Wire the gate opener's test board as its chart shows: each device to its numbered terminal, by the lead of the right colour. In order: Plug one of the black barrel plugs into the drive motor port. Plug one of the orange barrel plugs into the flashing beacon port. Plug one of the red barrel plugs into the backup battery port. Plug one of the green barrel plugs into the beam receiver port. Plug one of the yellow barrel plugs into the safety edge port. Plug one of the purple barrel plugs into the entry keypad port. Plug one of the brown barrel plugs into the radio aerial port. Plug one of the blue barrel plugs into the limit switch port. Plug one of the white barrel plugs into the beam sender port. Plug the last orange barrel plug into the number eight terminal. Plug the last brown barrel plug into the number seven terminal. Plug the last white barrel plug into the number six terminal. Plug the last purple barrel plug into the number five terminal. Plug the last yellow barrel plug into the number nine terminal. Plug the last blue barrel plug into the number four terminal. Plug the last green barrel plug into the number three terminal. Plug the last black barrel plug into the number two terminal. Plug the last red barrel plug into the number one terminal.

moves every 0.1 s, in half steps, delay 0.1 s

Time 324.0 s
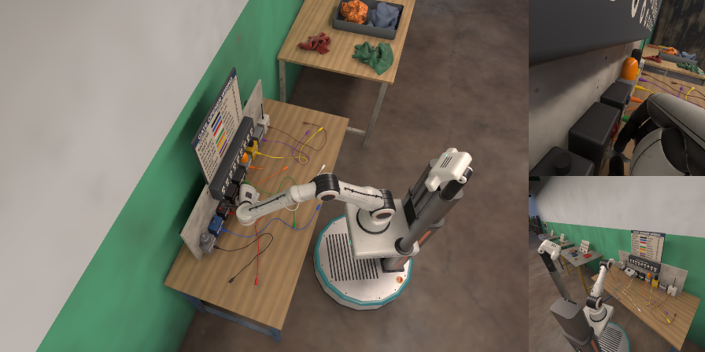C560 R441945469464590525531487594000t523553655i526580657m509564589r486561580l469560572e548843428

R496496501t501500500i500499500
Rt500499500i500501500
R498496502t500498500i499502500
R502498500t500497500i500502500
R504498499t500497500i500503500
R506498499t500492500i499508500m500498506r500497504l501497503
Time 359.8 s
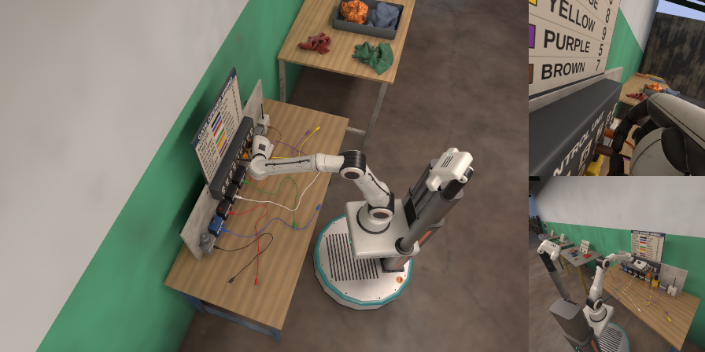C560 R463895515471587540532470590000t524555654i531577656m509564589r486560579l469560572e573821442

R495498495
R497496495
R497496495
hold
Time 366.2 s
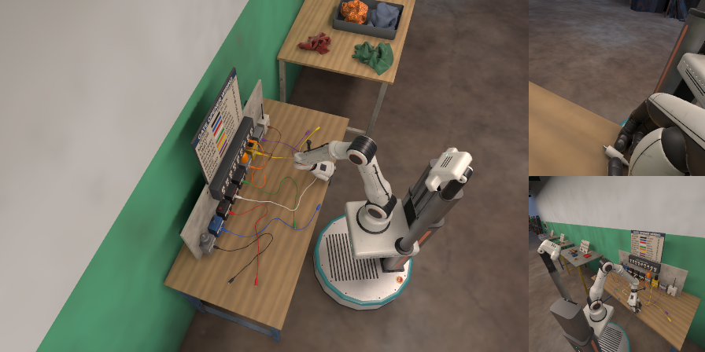C560 R560956520498591542597512479001t524550655i526582656m509561606r486557594l470556585e584819457

Ri501494498r500500496l501501496
Rt501507498i501494499m500500495r500500496l501501496
Ri501494498m500500495r500500496
Ri501494498r500501496l501501497
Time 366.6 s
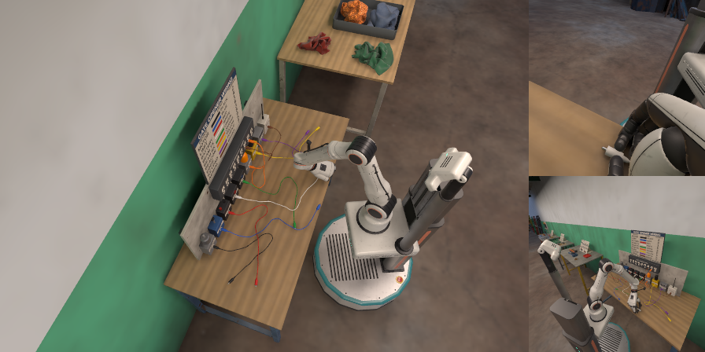C560 R559957520498591542597512479000t524552653i526581655m509561600r486557589l470557580e584819457

Rt501507498i501493498m500500496r499501496l500501497
R500494500502500502500t501509497i501492497m500500496r499501496l500501497
R496480497503498505500i501491496m500500496r499501496l500501497
R486460487505494507500i502492496m500501496r500501497l500501497
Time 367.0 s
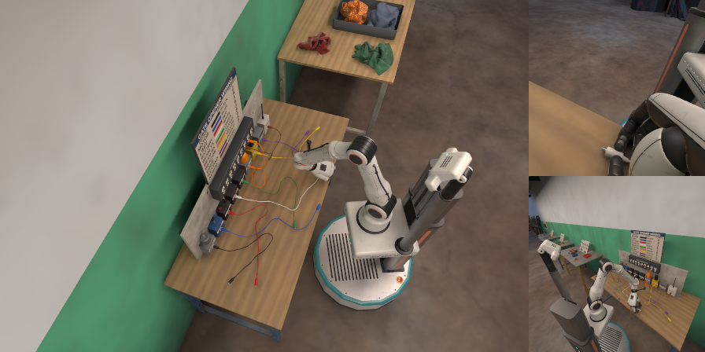C560 R559956520497591542597513479000t524552654i526580656m509561594r486558584l470558576e584819457

R473442470506486509500t502505499i501495498r500501497l500501497
R463428452506472509500t502504499i501496498m500502498r500502498
R457416438507456507500i501495498m500502498
R462408437507444504500t502506497i501494497r499502499
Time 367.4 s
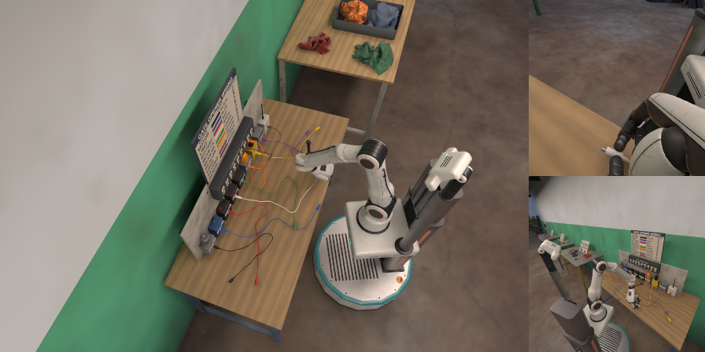C560 R553944514486588545598520491000t524552654i526581656m509562590r486559580l469559572e595813447

R470404445508438500500t502507497i501493496
R470406455511434498500t502508497i501492496
R463406462513434495500t501509496i501491495
R444410464516434489500t502510496i502490495
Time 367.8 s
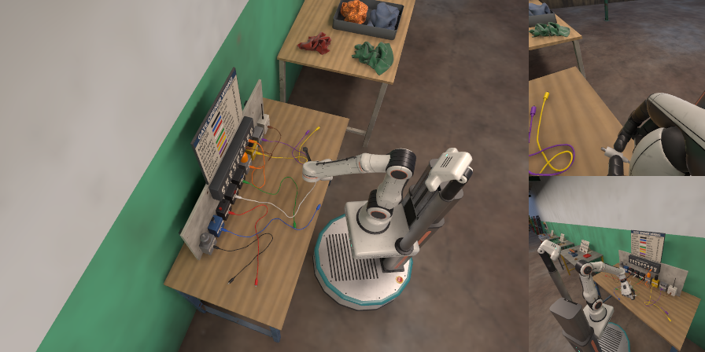C560 R544923501465585539591520537000t524552654i526580656m509564589r485561579l469559572e620809433

R424422464516438483500
R405432465516442479500
R394438469519444477500i501489495
R386446477521450476500
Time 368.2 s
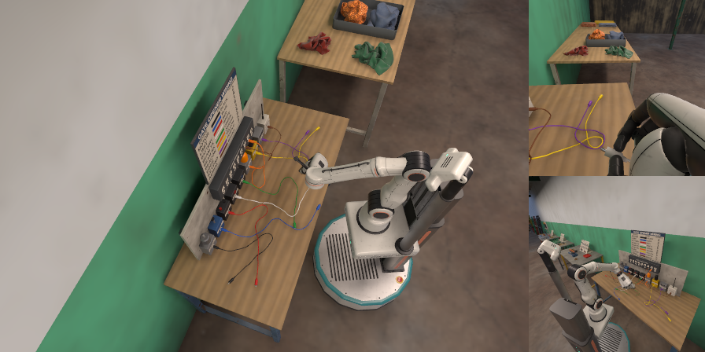C560 R528905492459586531564503577000t524553654i527580656m509564589r485561579l469559572e630810432

R378452488522456474500
R373466501519466475500
R373478515516476481500
R371486525513482486500
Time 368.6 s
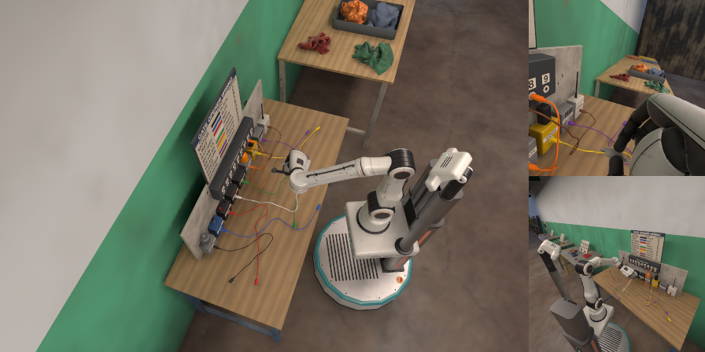C560 R503895490468589532534480592000t524552654i526580656m509564589r485561579l469559572e613809434

R378496531512490492500
R396502530509494498500
R417506528505498503500
R440504525
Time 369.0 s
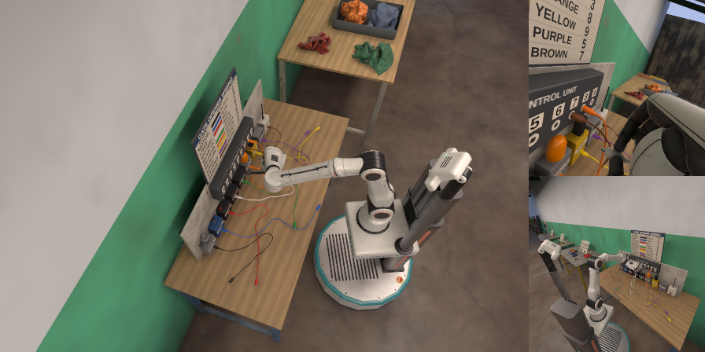C560 R477893495474590536524470592000t524552654i526580656m509564589r485561579l469559572e588814436

R460506518501502506500
R479504512
R493502505
R500498502t502508497i502491495
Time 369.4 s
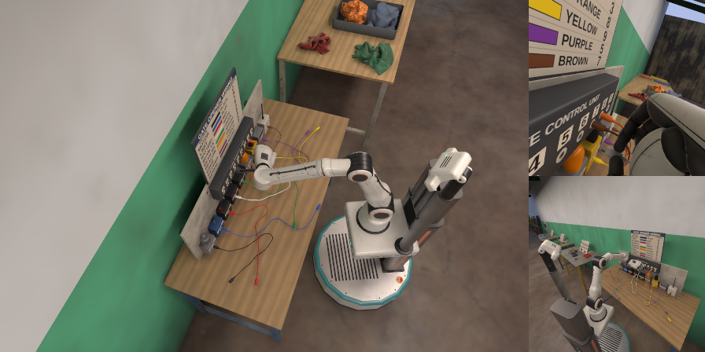C560 R467894499472589537525470592000t524552654i526580656m509564589r485561579l469559572e579818437

Rt501505498i501494496
Rt501504499i501495497
hold
hold
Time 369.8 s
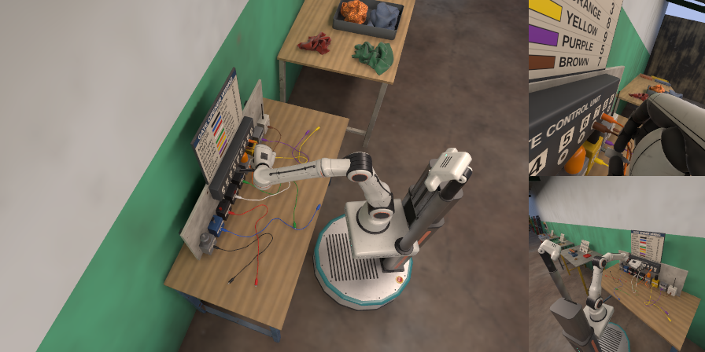C560 R466894499471588537525470592000t524552655i526580656m509564589r485561579l469559572e579818437

R493496503
R478494510502504500500
R471494513
R471498511500502500500
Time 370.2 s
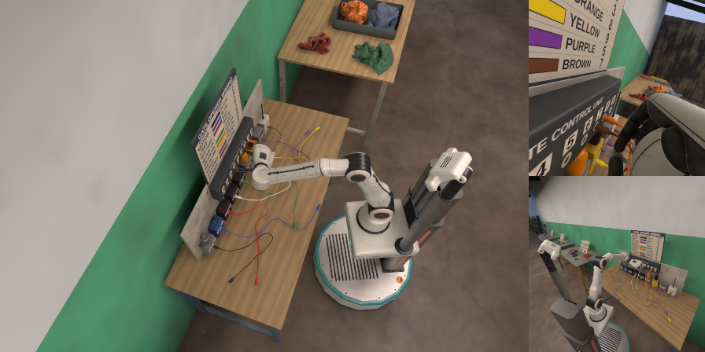C560 R464894500472588538526469591000t524552655i526580656m509564589r485561579l469559572e576819437

R478498508t502506498i501494497
R484498507t502507497i501493496
R489496506t502506498i501494497
R491496506t501504498i501495497
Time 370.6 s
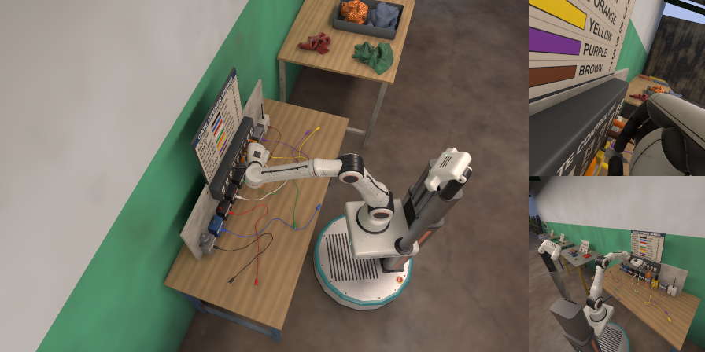C560 R458894502473588538527469591000t524552655i526580656m509564589r485561579l469559572e571822438

R493498503
hold
R500498500t501506498i501494497
Rt501507497i501493496
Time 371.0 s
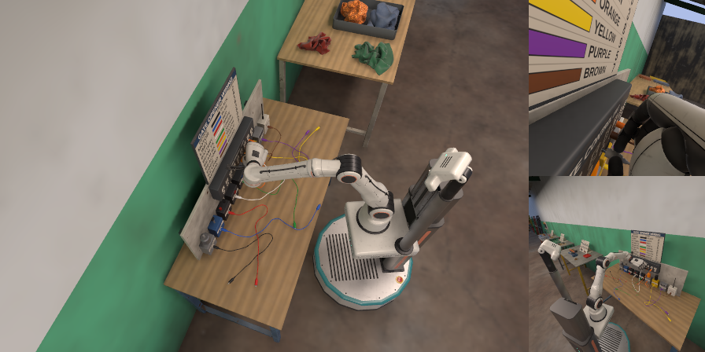C560 R457894503472588538527469591000t524551655i526580656m509564589r485561579l469559572e570823438

Rt502508496i502492495
R500498500t502511495i502489494m500500501
R498496500t503515493i503486492
R494496501t503516492i503485491
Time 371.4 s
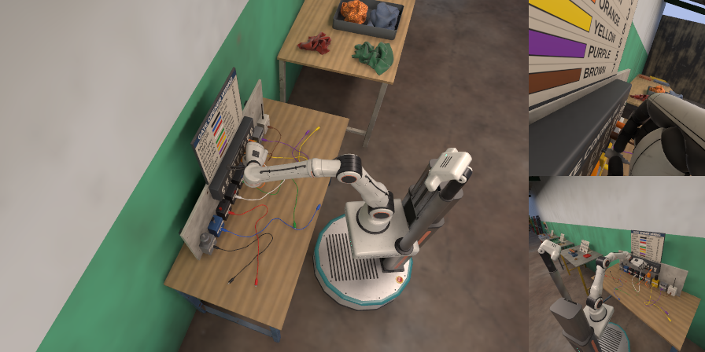C560 R457894503472588538527469591000t524552655i526580656m509564589r485561579l469559572e570823438

R489496502
R485496503i503484491
R485496503
R485498505
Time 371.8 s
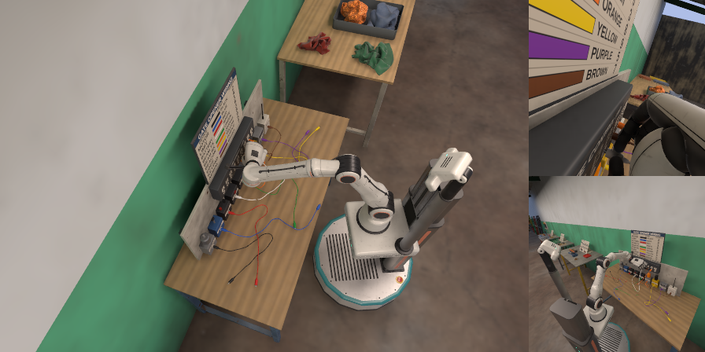C560 R455893503473588538528469591000t523552655i526580656m509564589r485561579l469559572e568824439

R485498505
R487498504
hold
Rt504516492i503485491
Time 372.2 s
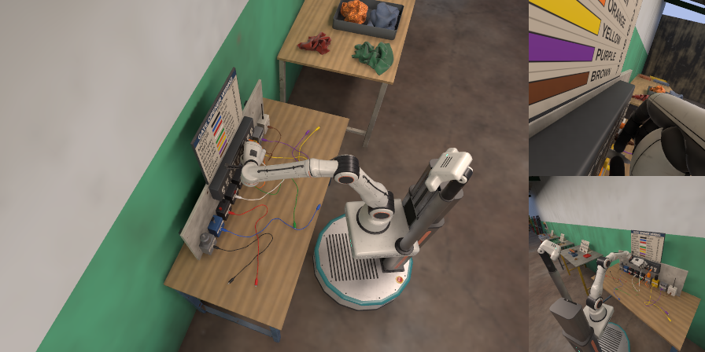C560 R454893504472588538528469591000t522552654i526580656m509564589r485561579l469559572e567825439

hold
R494498501
R498498500
R502498498
R505498497
R507498497
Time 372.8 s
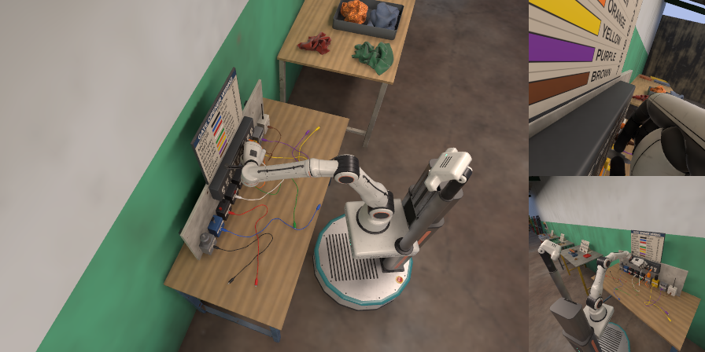C560 R454893504472588538527469591000t522553654i526580657m509564589r485561579l469559572e568825439

hold
hold
R500496500
R496496501
hold
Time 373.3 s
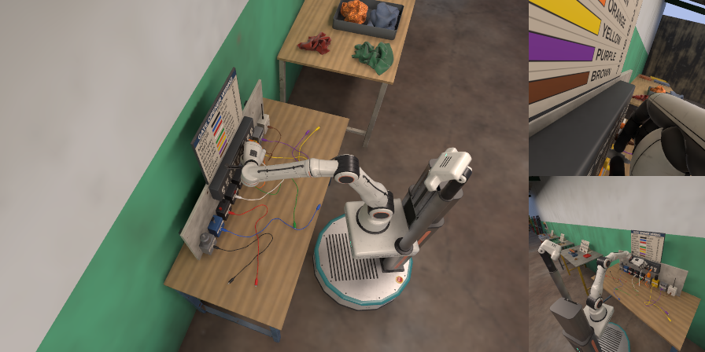C560 R454893504472588538528469591000t522553654i526580657m509564589r485561579l469559572e568824439

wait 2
Rt502508496i502492496
R496498501t500499500i500499500
Ri500501500
R498498500t501498500i500502500
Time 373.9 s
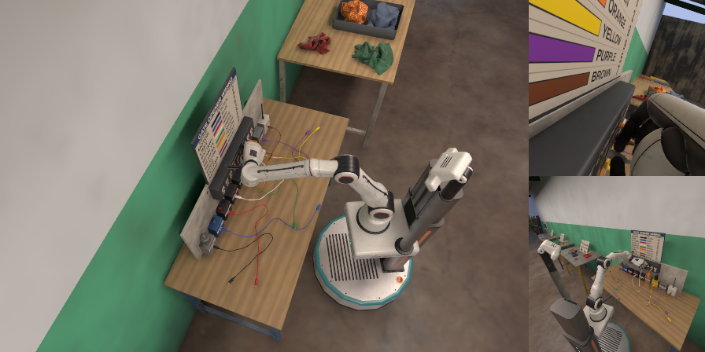C560 R454893504472588538527469591000t522552654i526581657m509564589r485561579l469559572e567825439

R502500498t501498500i500503500
R506500499t500497500i499503500
R506498499t501494500i499508500m500499506r500498505l501498505
R506496499t501494500m500499508l500498505
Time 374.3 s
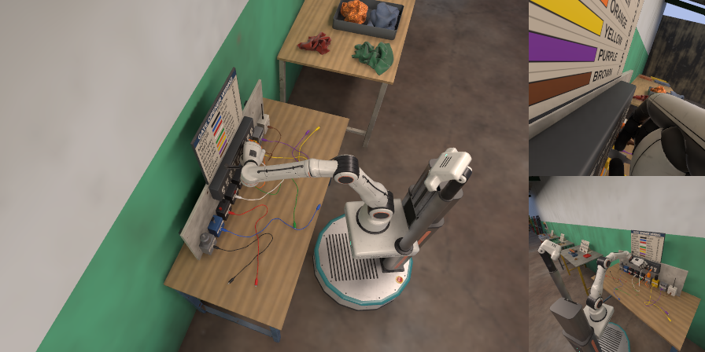C560 R454893504472588538527469591004t522549654i525584657m509564590r485561579l469559572e567825439

R513488496i500504500m500500508r501496506l501497508
R528478493500500502500m500500508r500499507
R549466500499506506500t501499501m500499507r500499506l501500504
R571464512496516507500m500499506r500500506l501500502
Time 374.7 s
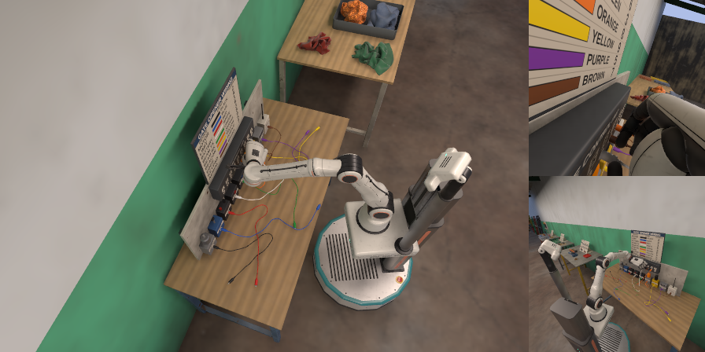C560 R458890503471588538528470591011t523544654i525590657m509563601r486557588l469556581e571822438

R590472539491534513500t501500500r500500503l500500502
R600486561488550518500r500500503l500500502
R601504577488560518500l500500502
R598514583490566518500
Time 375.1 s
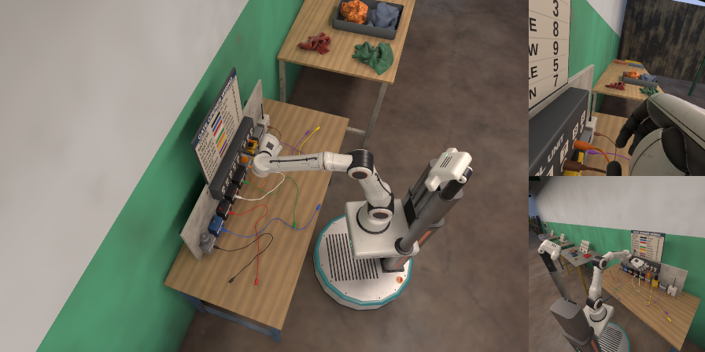C560 R477886513472587541556480581011t524543655i525590657m509562605r486557593l469556583e580817440

R589526585491566516500
R583534584493566513500
R581544586496568511500
R578552587496570511500
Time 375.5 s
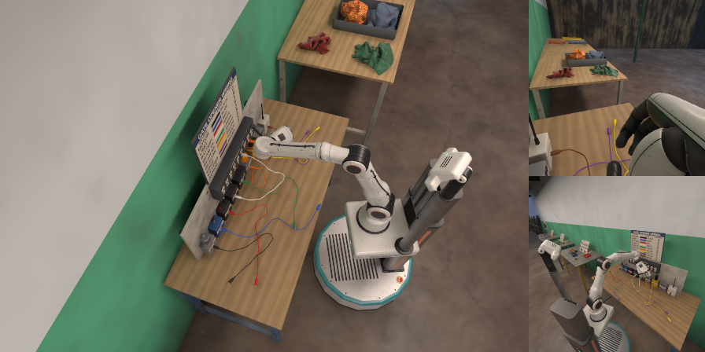C560 R497892531482586547589494545011t524543654i525590657m509562605r486557594l469556584e578820447

R576562587496568509500
R573568584496566507500
R569576581498564508500
R564582578499560506500
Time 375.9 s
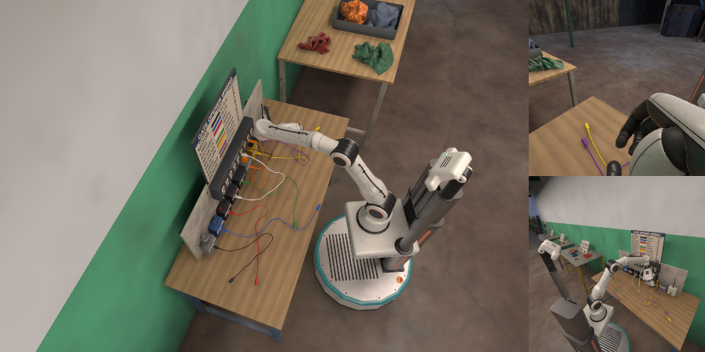C560 R514906550500587549600503495011t524543654i525590657m509562605r486557594l469556584e569829461

R559586571499554504500
R558594569499550504500
R549596561500542502500
R544594554500534502500
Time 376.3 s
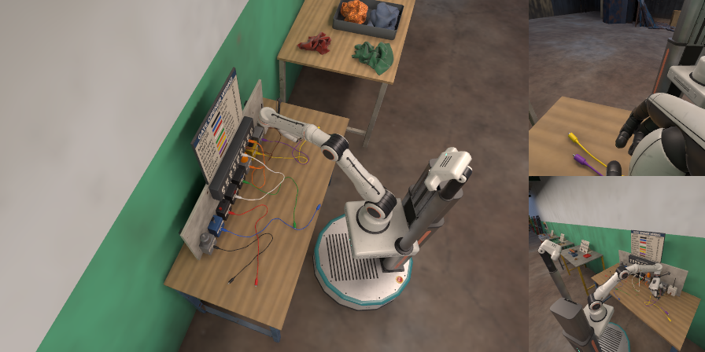C560 R528926566517588544589505455011t524543654i525590657m509562605r486557594l469556584e562846480

R534580542500520500500
R526564532500510500500
R514540519500504500500
R510522510500502500500
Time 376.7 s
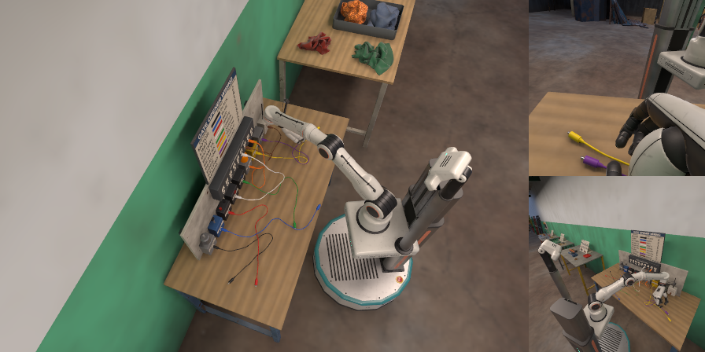C560 R535943574525588540581504442011t524543654i525590657m509562605r486557594l469556584e560862492

R505508503
R502500500
hold
hold
hold
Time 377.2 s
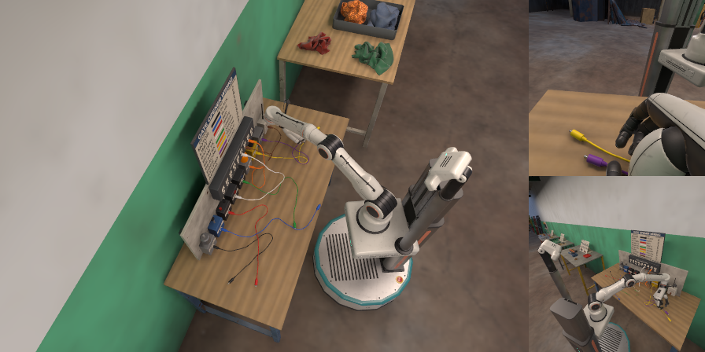C560 R536946575525588540581504441011t524543654i525590657m509562605r486557594l469556584e560865493

hold
hold
R500498498
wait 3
R512504513
R522512525
R528520532
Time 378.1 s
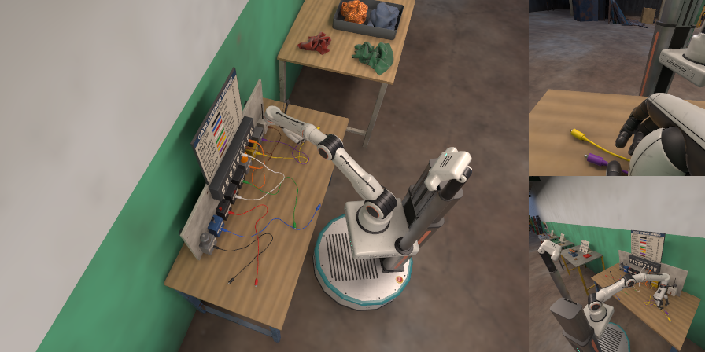C560 R536946576525588540581504441011t524543654i525590657m509562605r486557594l469556584e560866494

R525524529
R515528517
R505528503
R500522498502500500500
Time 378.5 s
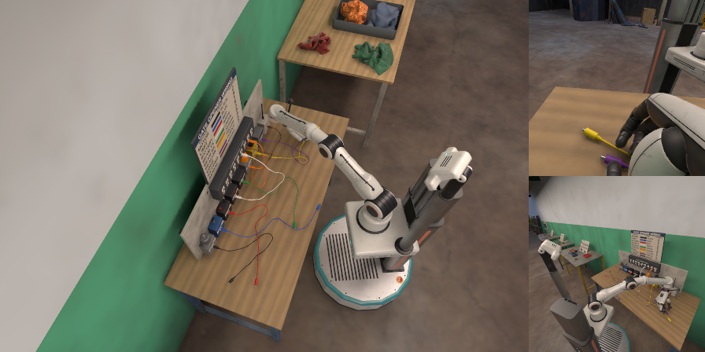C560 R541952582525589539581504441011t524543654i525590657m509562605r486557594l469556584e561871497

R500518498
hold
R500502498i499500500
hold
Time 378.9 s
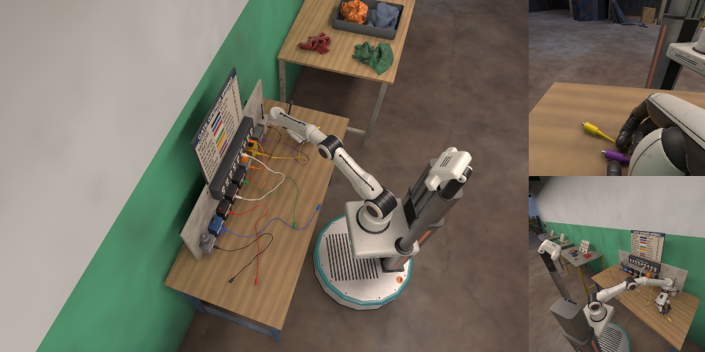C560 R541956582525588540581504441011t524543654i525589656m509562605r486557594l469556584e561872498

Ri499500501
Rt500502500i500499501
Rt500505500i500496501
hold
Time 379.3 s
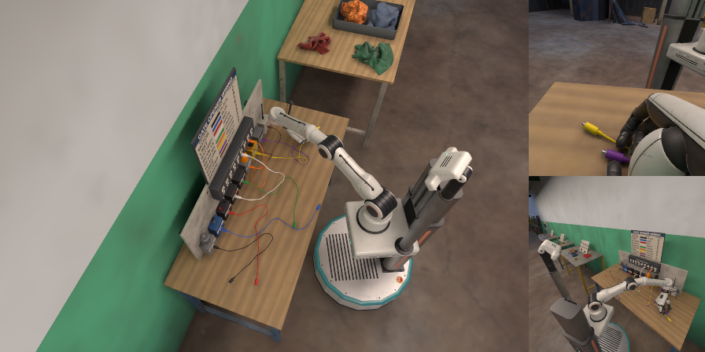C560 R541956582525588540581504441011t525544654i525589656m509562605r486557594l469556584e561872498

Ri500496500
Rt500502500i501496500
Rt500502500i501496501
Rt500503500i500496501
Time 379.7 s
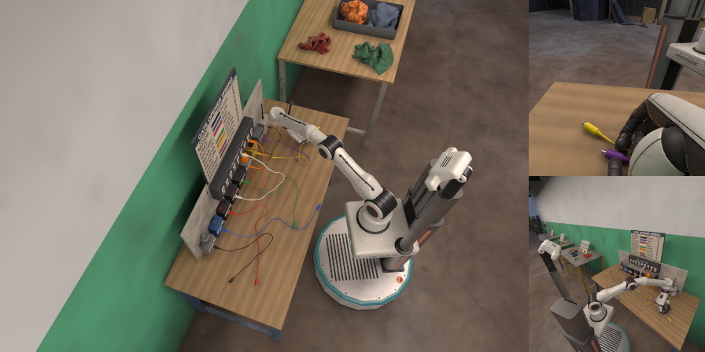C560 R541956582525588540581504441004t525549654i525585656m509562605r486557594l469556584e561872498

Rt500503500i500496501
Rt500504500i500496501
Rt500501499i500499500
Rt500504498i500496498m500500498r500500498l501500498
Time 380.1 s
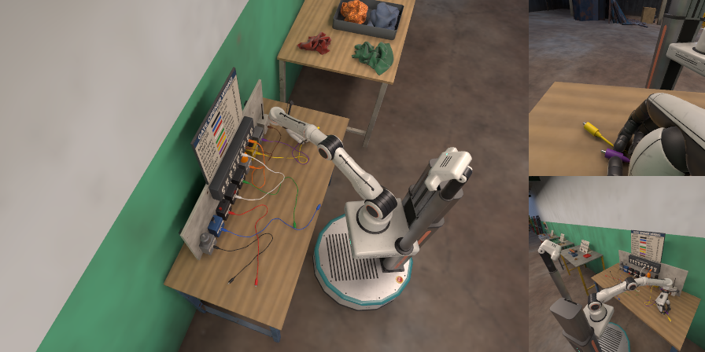C560 R541956582525588540581504441000t524551655i526581657m509562605r486557594l469556584e561872498

Rm500500496r500500496l501500497
Rm500500495r500500496l501501496
Rm500500496r500501496
Rt501505498i501496499m500500496r500501497l500501497
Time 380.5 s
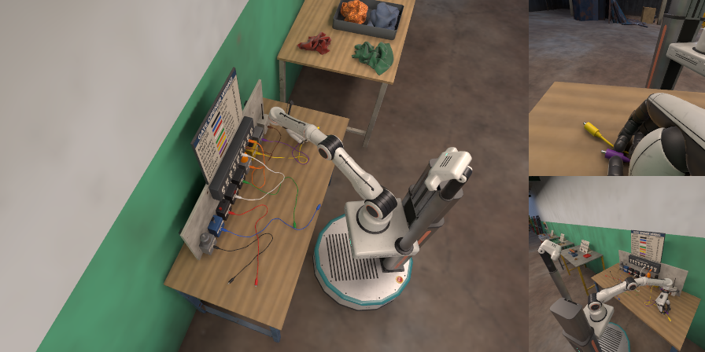C560 R541956582525588540581504441000t524551654i526580656m509562601r486557590l470556581e561872498

Ri501495499m500500496r500501496
Rt501506498i501494498m500500496l500500497
Rm500501496r500501497l500501497
Rt501507497i501493497r500501497
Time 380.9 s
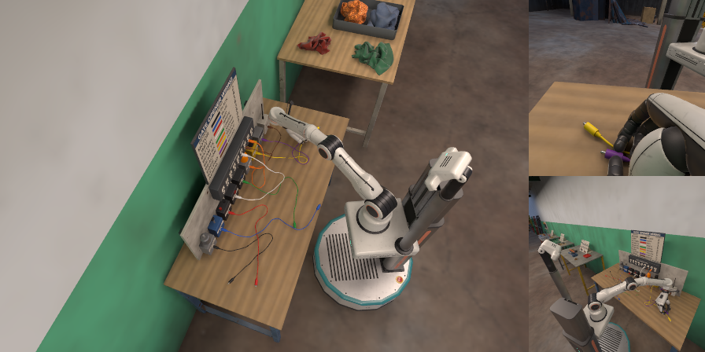C560 R541956582525588540581504441000t524551654i526580656m509562596r486558586l469557578e561872498

Rt501508497m500501497r499501497l500501498
hold
Rt501509496i501492496m500500497r500501497l501501498
R502500498t501510496i501491496
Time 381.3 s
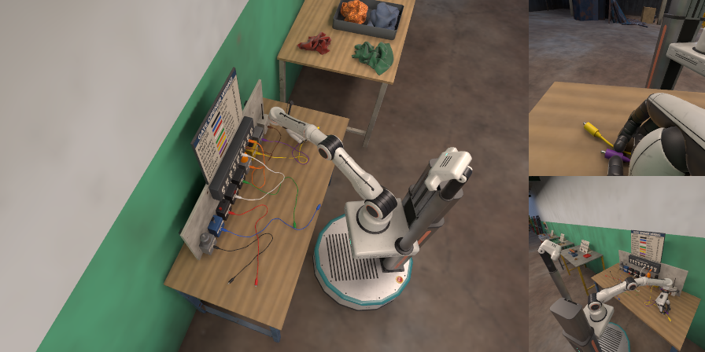C560 R541956582525588540581504441000t524552655i526580656m510563592r485559583l469558575e561872498

R501486494t501510495i502490495r500502498
R498466489t501511495l500500499
R496438481502496502500t501508496i501492496m500501499r499501498
R494416468502492502500t501509496i501491496
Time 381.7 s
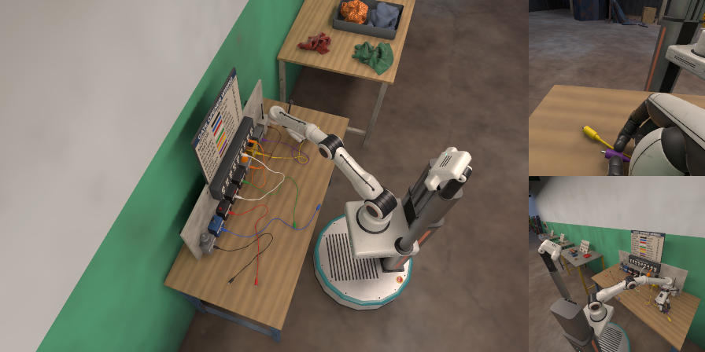C560 R540951581524588540581504442000t524552655i526580657m510563590r486561581l469559573e561870497

R488406449500482498500t501510495i502490495
R485412432496470491500t501512495i502489495
R484422419493460484500i502489494
R484438415493454482500
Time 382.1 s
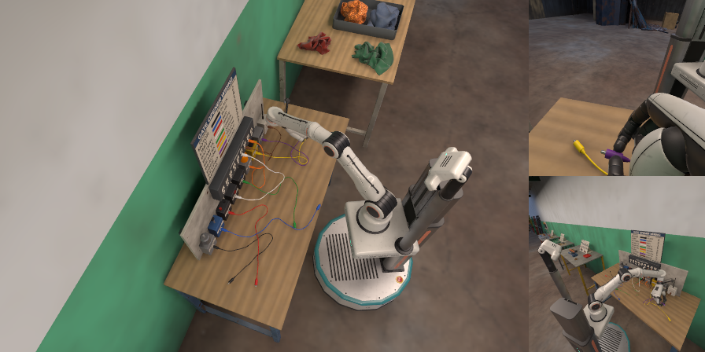C560 R537932569519588544591502458000t524552655i526580657m510564590r485561580l469559572e564849486

R483446413492448480500
R485448411492444478500
R490448416494442478500
R495442415494438478500
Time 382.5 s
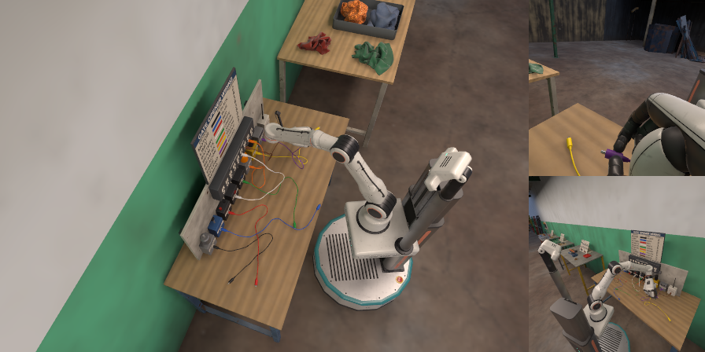C560 R533920551512588546599487499000t524552655i526580657m510564590r485561580l469559572e569831467

R500440418496438481500
R504436419497438483500
R508434422501442486500
R507434424502444488500
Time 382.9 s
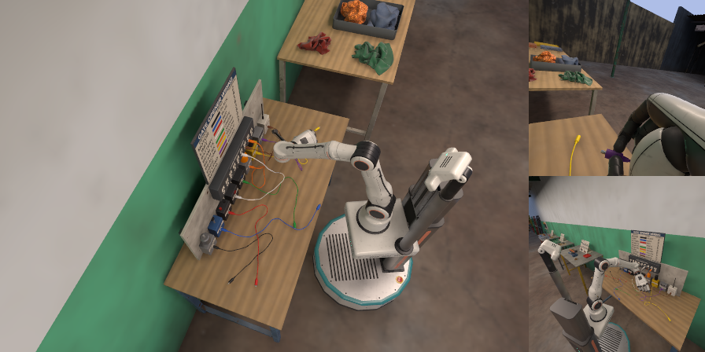C560 R532907533501588548586475545000t524552655i526580657m510564590r485561580l469559572e586816448

R502436417504444493500
R493438411505446497500
R477444403506448501500
R457452398505452505500
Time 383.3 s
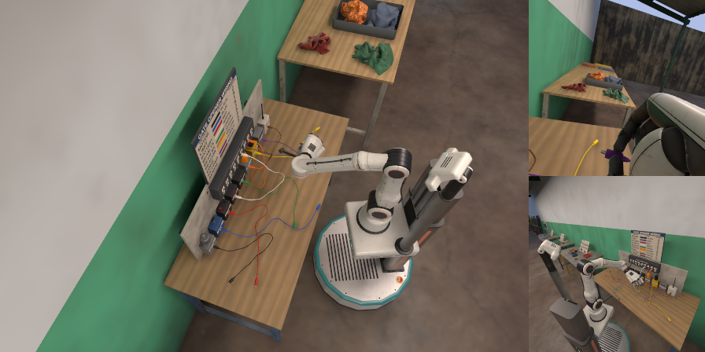C560 R530893514484586549558468575000t524552655i526580657m510564590r485561580l469559572e614809435

R435462397503460507500
R417476404499468504500
R397492422498476502500
R384506438496482499500
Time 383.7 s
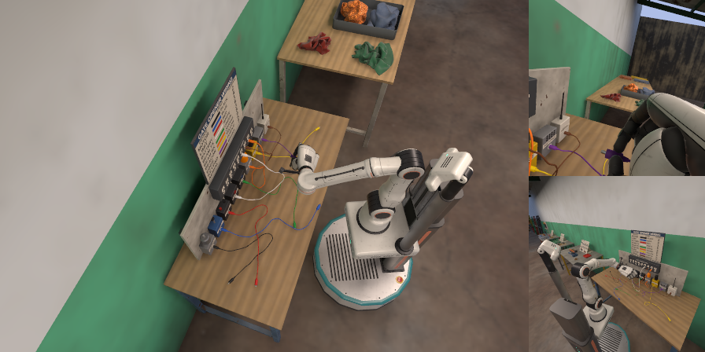C560 R514886492469584545535467587000t524552655i526580657m510564590r485561580l469559572e625810434

R372514456496490499500
R371518474498494502500
R372522497497498504500
R379522514499504506500
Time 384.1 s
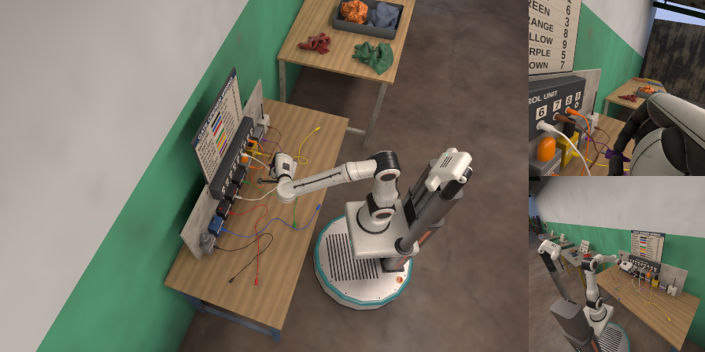C560 R487889484467585542529467590000t524552655i526580657m510564590r485561580l469559572e602810433

R396522522499504506500
R416518522499504506500
R441510519500502508500
R465506513
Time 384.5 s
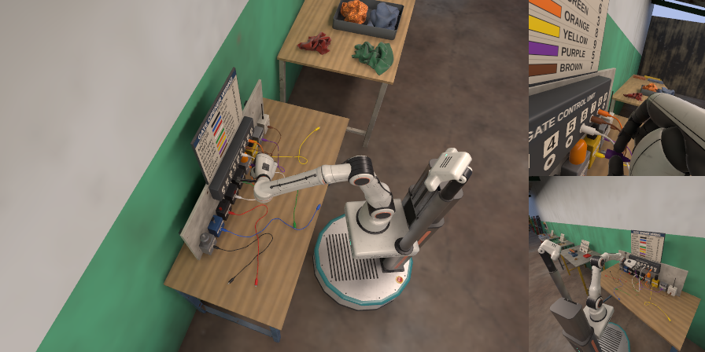C560 R465893488467584543533468589000t524552655i526580657m510564590r485561580l469559572e579818433

R484502507
Rt502510495i502490495m500500499r500501499
Rt501507497i501494497l500500499
Rt501505497i501495497
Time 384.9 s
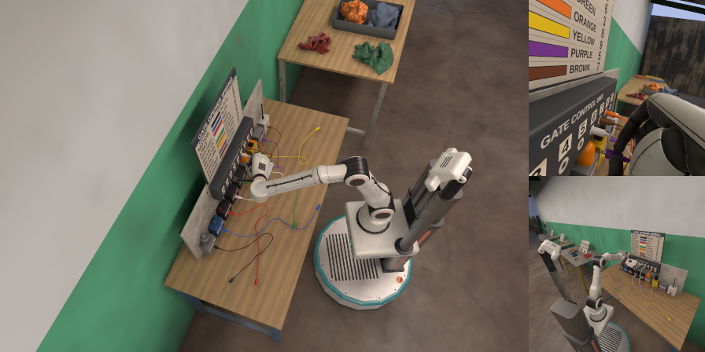C560 R462893489465583543533468589000t524552655i526580657m510564589r485561579l469559572e575820433

hold
Rl501500500
R502500502i501495498
hold
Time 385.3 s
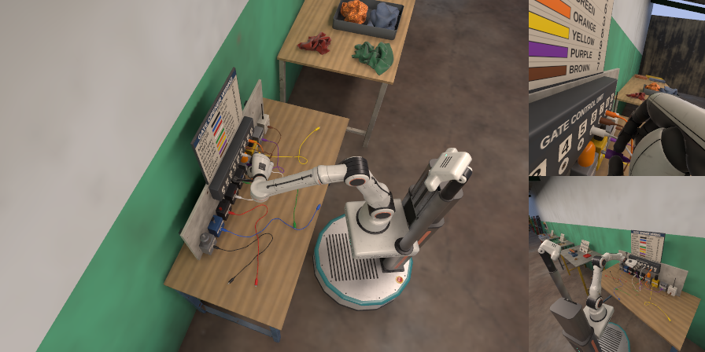C560 R462894489465583543533468589000t524552655i526580657m510564589r486561579l468559572e576820433

R504498503
hold
hold
hold
